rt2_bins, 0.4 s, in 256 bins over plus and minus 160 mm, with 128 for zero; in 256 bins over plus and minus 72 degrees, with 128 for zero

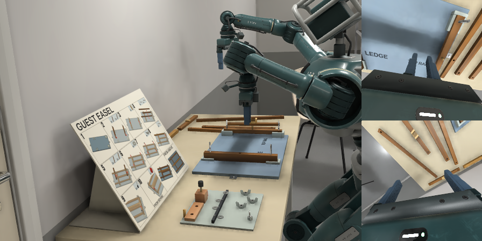R 481 -404 1053, -1 -1 -100, 42 91 -1, 110. L 354 -93 876, 1 0 -100, -1 -100 0, 24. Base. Camera 111 1533 1323, 29 -92 -26, -96 -29 -6

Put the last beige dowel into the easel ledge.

0 128 128 128 128 128 128 0 135 202 130 128 128 128 199 128 128 128
